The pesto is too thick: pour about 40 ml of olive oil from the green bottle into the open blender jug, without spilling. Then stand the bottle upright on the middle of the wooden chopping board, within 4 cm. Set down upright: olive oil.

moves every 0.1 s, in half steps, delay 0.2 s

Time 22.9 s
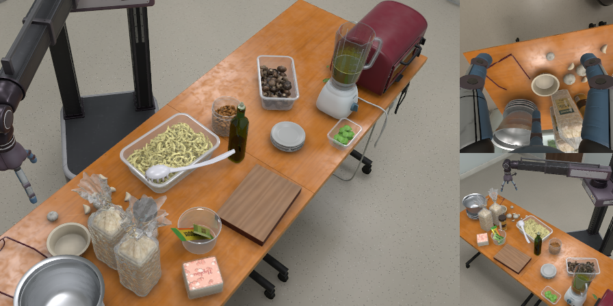C550 R372807474500600500597500523142t500418647i571541647m429541647e374745499

hold
R505500504t500506500i495497500m505497500
R512500509496502500500t500512500i490494500m510494500
R530500520491508501500t500511500i490494500m510494500
R547498533484512500500t500509499i491495499m509495499
R571496551477518497500t500506500i491495500m509495500
R595494568469524495500t500505500i496498500m503498500
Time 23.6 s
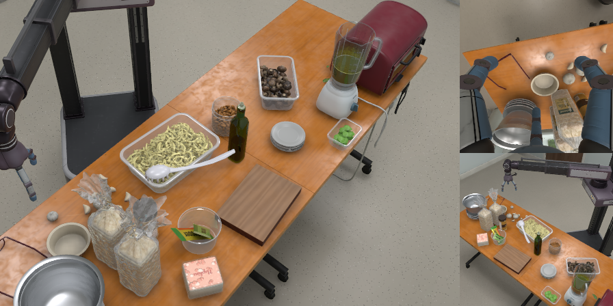C550 R373807475500600498598500522126t500429647i562535647m438535647e375745501

R618488584463528489500t500506500i496498500m504498500
R634482596459532482500t500500501i498499500m502499500
R643476604459534473500t500504501i487493500m513492500
R647470607459534466500t500499500i498499500m502499500
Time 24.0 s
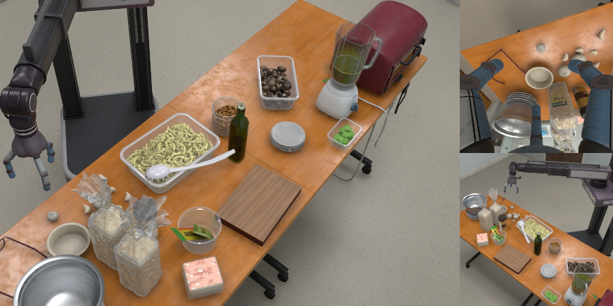C550 R385806483501599485599501511111t500436647i555532647m445532647e385745517

R649464606463532459500t500504499
R648460604465530456500t500502499
R645454603470528448500
R643450604474526443500
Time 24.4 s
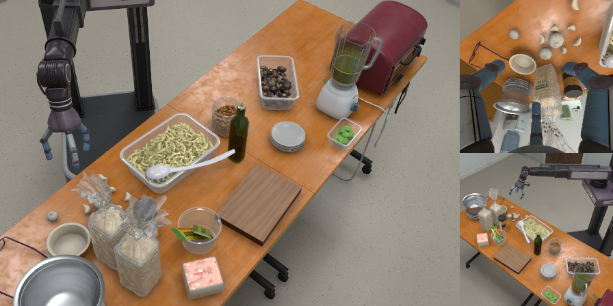C550 R407802498511593464599487495102t500438647i549529647m450529647e399745545

R642444602480522438500
R641440601485520435500
R641436596490516432500
R639432593496514429500
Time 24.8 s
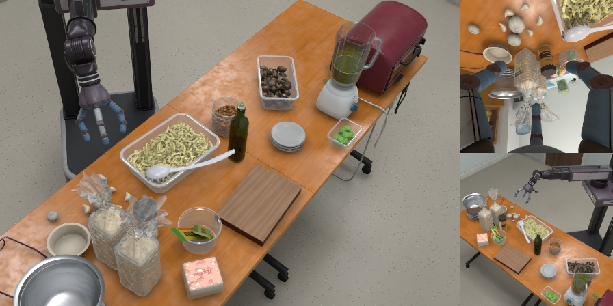C550 R429795513528581448590460485103t500440647i551530647m448530647e408745569

R640430590501510426500
R640426590507506424500
R639424588513502423500
R637422589519498424500
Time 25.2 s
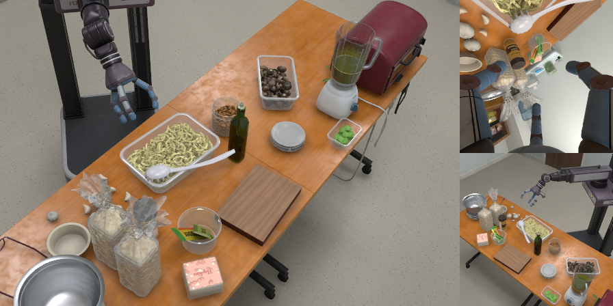C550 R451785527549565442569430481103t500440647i551530647m448530647e414745586

R634420589523494424500
R632418592529490426500
R627418591532488428500
R618420589534486432500
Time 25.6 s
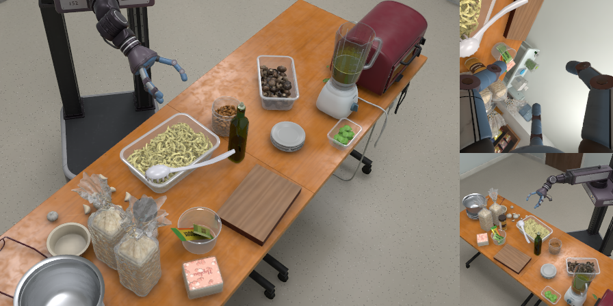C550 R472774540570546446538411474104t500440647i551530647m448530647e420745597

R603428579533484442500
R587438567529484451500
R567452551523486464500
R548464535517490474500
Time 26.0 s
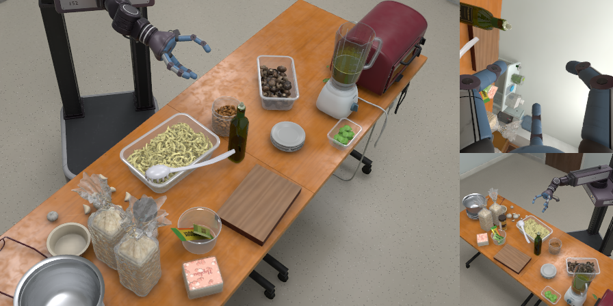C550 R491762554586526456507409459104t500440647i551530647m448530647e427745603

R529478522512494484500
hold
R507494505502498496500
hold
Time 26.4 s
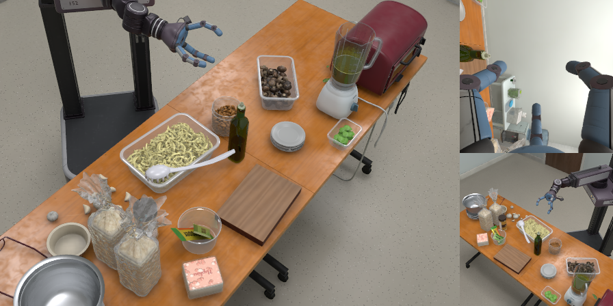C550 R500755561592516464495414450104t500440647i551530647m448530647e431745605

hold
hold
hold
R500502500
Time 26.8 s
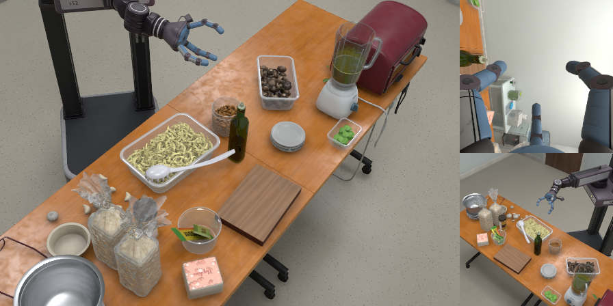C550 R501755561592515465494414449104t500440647i551530647m448530647e432745605

R500508500e499510498
R500518500e500520500
R500532500e500534500
R500546500e500546500
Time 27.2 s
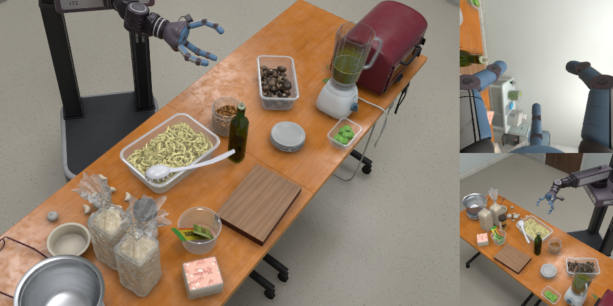C550 R501755561592515465494414449104t500440647i551530647m448530647e432746605

R499558498e500554500
R499568498e500562500
R500576500e500564500
R500576500e500566500
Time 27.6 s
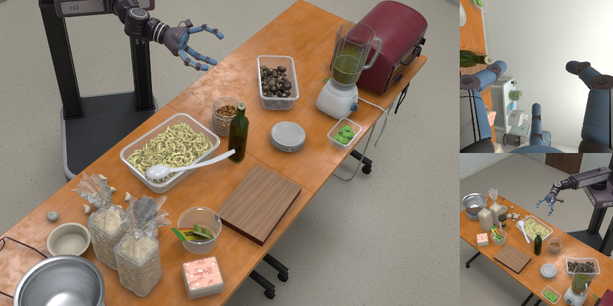C550 R501760561592515465494414449104t500440647i551530647m448530647e432751605

R500576500e500566500
R500574500e500566500
R500572500e500566500
R498570501e500566500
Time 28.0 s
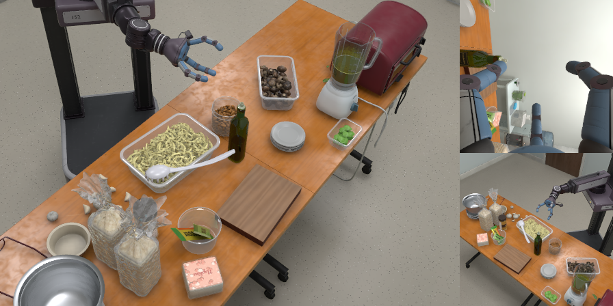C550 R501771561592516465495414449104t500440647i551530647m448530647e432761604

R498570501e500566500
R500570500e500566500
R500570500e500566500
R500570500e500566500
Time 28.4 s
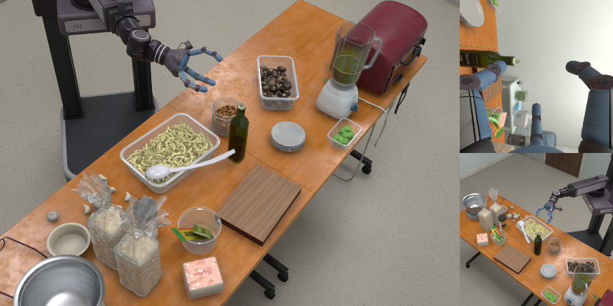C550 R501781561592516465496414448104t500440647i551530647m448530647e432771605

R500570500e500566500
R500570500e500566500
R500572500e500566500
R500570500e500566500
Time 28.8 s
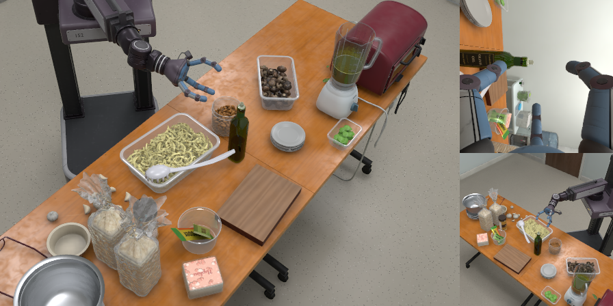C550 R501791561592516465496414448104t500440647i551530647m448530647e432781605

R500570500e500566500
R500572500e500566500
R500570500e500566500
R500570500e500566500
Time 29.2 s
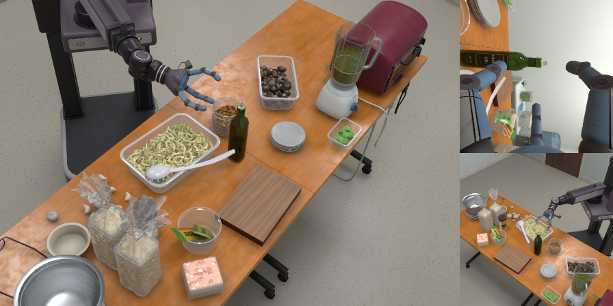C550 R501801561592516465496414448104t500440647i551530647m448530647e432791605

R500570500e500566500
R500568500e500566500
R500562500e500566500
R500552500e500558500
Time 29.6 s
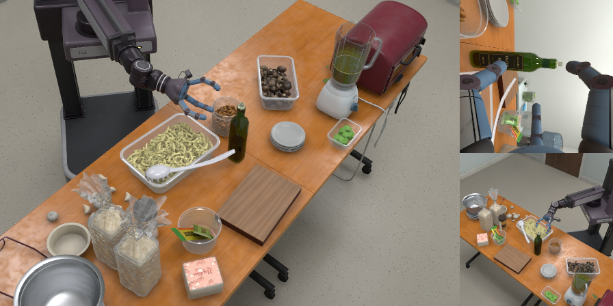C550 R501811561592516465496414448104t500440647i551530647m448530647e432801605

R500538500e499544498
Re499526498
R499510498
hold
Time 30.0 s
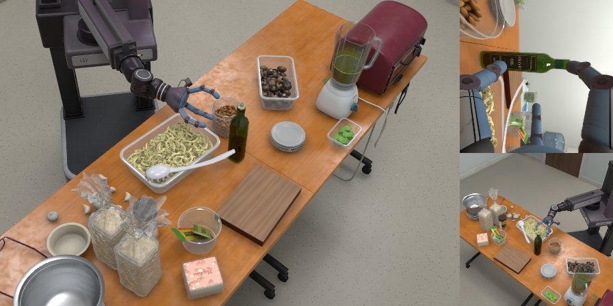C550 R501819561592515465494414449104t500440647i551530647m448530647e432810605

hold
hold
R518502499
R536504495501498502500
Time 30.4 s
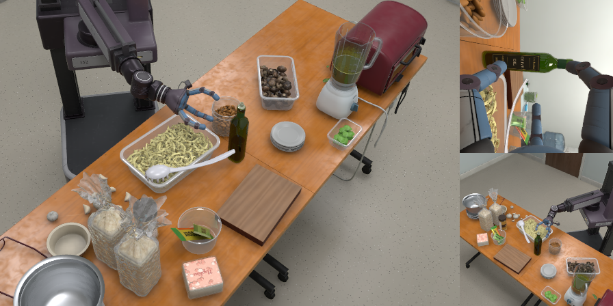C550 R501821561592515465494414449104t500440647i551530647m448530647e432812604

R562506492
R582510485502498503500
R600514477503498505500
R614518469502498508500t500505500i498499500m502499500
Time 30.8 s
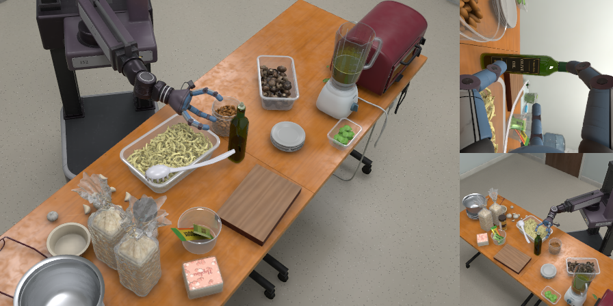C550 R505821561593515466495414449104t500440647i551530647m448530647e435812603

R609518465502498508500t500507500i496498500m504498500
R598520466502500508500
R578518471502500508500t500502500i496497500m504498500
R563518477504500507500i496497500m504498500
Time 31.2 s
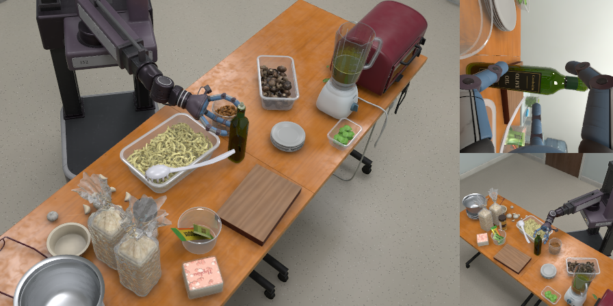C550 R520823557592519467499415447099t500444647i550529647m450529647e449812598

R550514483504500507500t500501500i496497500m504497500
R539512487502500508500i496498500m504497500
R529512490t500503500i496498500m504497500
R521510492501500506500t500504500i496498500m504498500
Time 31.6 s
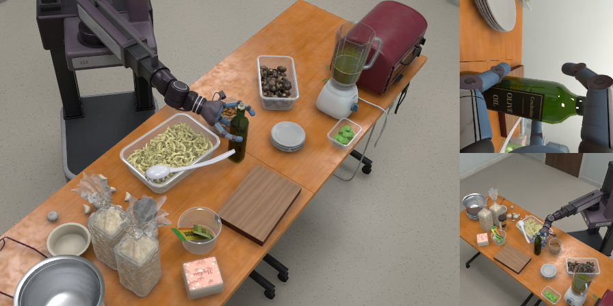C550 R531826553592523467502416446090t500446647i545526647m454527647e459812593

R515510494t500505500i496498500m504498500
R513508495502500503500t500505500i496497500m504498500
R510508497502500503500t500505500i496497500m504498500
R508508498503500505500t500505500i496497500m504498500
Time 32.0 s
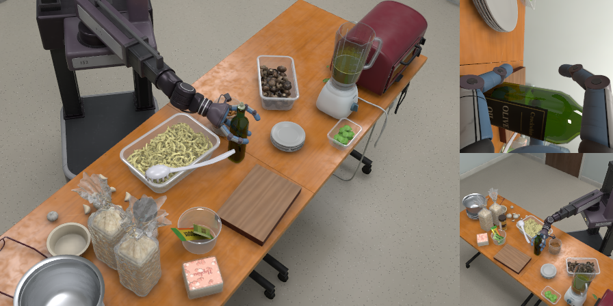C550 R535828552591526467504416446081t500450647i541524647m459524647e463812591

R506508499t500505500i495498500m504497500
R503508498503500505500t500505500i495498500m504497500
R503508498t500505500i495498500m505497500
R502510499500500504500t500505500i495497500m505498500
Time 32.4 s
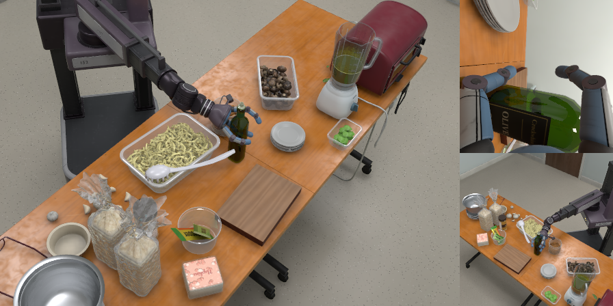C550 R536829551590528467506417445070t500457647i537521647m463521647e465812590

R502510499500500504500t500505500i495497500m505498500
R502510499500500504500t500505500i495497500m505497500
R502508499502500503500t500505500i495497500m505497500
R502508499502500503500t500505500i495497500m505497500
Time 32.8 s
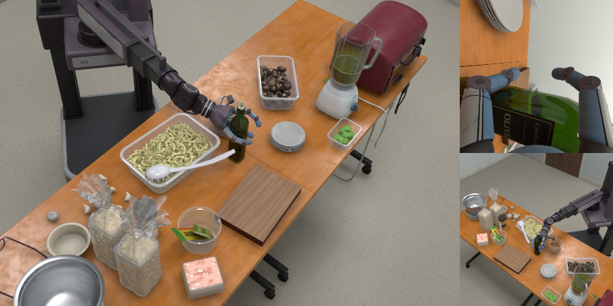C550 R537830551590531468508418444057t500463647i531518647m468518647e466812590

R500508500502500503500t500505500i495497500m505497500
R500508500t500505500i495497500m505497500
R500508500t500505500i495497500m505497500
R500506500501500502500t500505500i495497500m505497500
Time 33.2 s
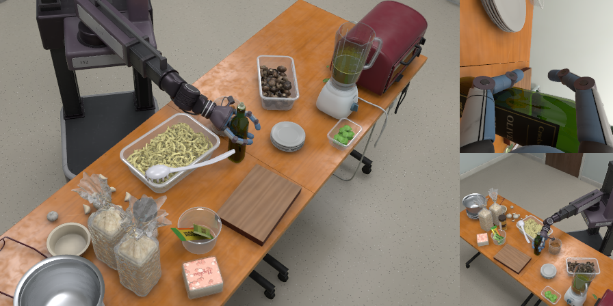C550 R537832551589533468510418443044t500469647i525515647m474515647e466812590

Rt500505500i495497500m505497500
R500502500501500502500t500505500i501500500m500500499
Rt500505500i501501500
Rt500505500
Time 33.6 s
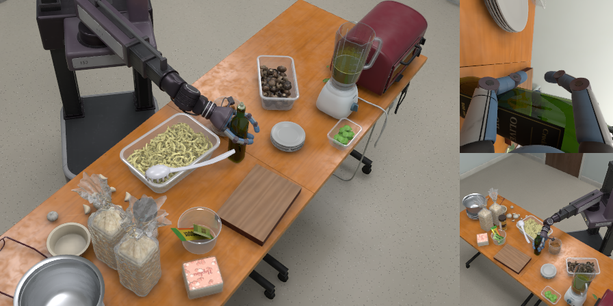C550 R537833551589534468510418443033t500475647i520511647m479513647e466812590

Rt500505500m500499500
Rt500506500m499500501
Rt500506500
Rt500506500
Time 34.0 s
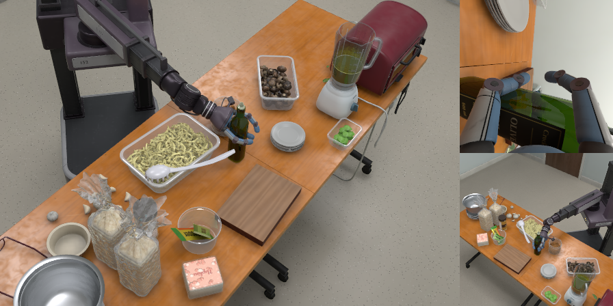C550 R537833551588534468511419443031t500480647i521512647m478513646e466812590

Rt500507499m501499499
Rt500507499
Rt500507499
Rt500507499m501499500
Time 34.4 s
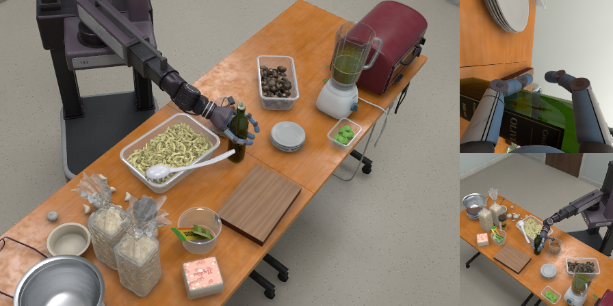C550 R537833551588534468511419443029t500486648i521512647m476514647e466812590

Rt500507499m500499500
Rt500506497i493496497m506496498
Rt500515491i481489490m520488491
Rt500523484i471483481m531482482
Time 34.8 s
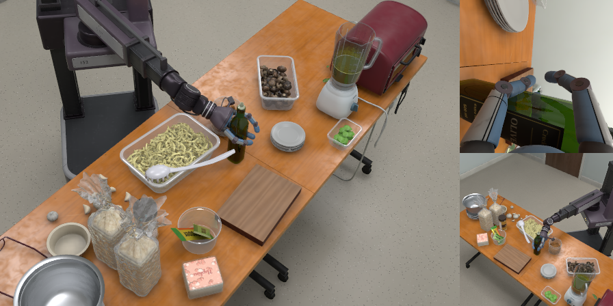C550 R537833551588534468511419443026t500491648i521512647m475515647e466812589

Rt500523483i474485481m531481480
Rt500521485i483490488m526483484
Rm524484487
hold
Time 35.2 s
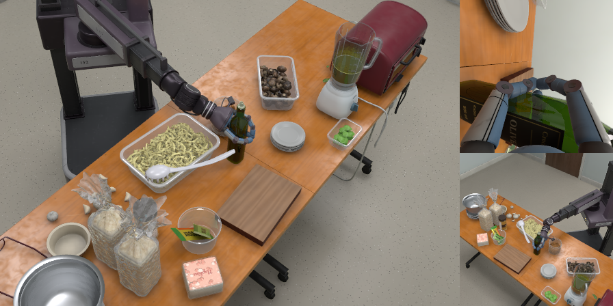C550 R537833551588534468511419443005t500496644i506504639m483512642e466812589

hold
R498498501
R498490501e500490500
R498478501e500478500
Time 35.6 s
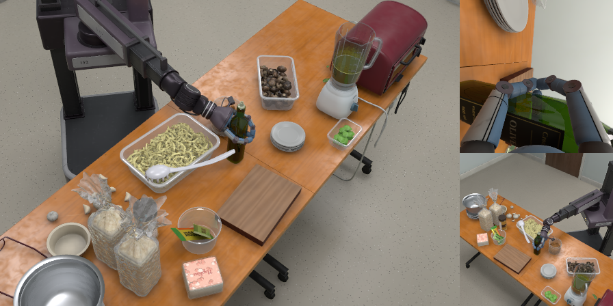C550 R537833551588534468511419443005t500496644i506504639m483511641e466812589

R500464500e500462500
R500450500e500450500
R500436500e498442501
R498422501e497436502
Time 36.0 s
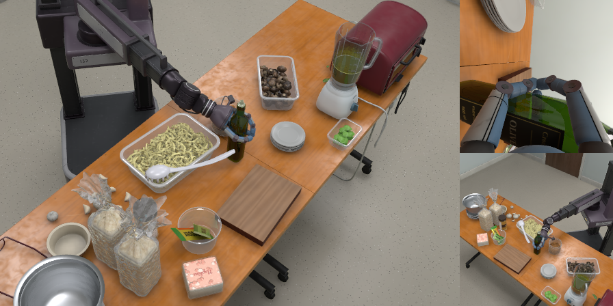C550 R537830551589534468510419443005t500496644i506504639m483511641e466809590

R498420501499500503500e497434502
R498424501e498434501
R500426500e500434500
R500428500e500434500
